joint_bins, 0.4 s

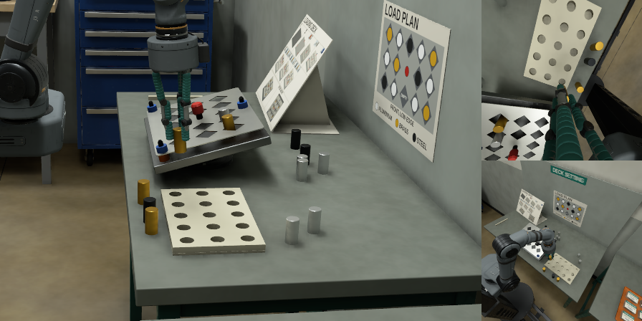R joints 84 -74 9 109 -18 67 -1, 400 -214 980, 9 -1 -100, -46 -89 -3, 24. Torso joints 696. Base. Camera 224 -1792 1483, 18 93 -33, 98 -18 5

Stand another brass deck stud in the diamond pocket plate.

91 104 112 129 117 136 190 29 128 128 128 128
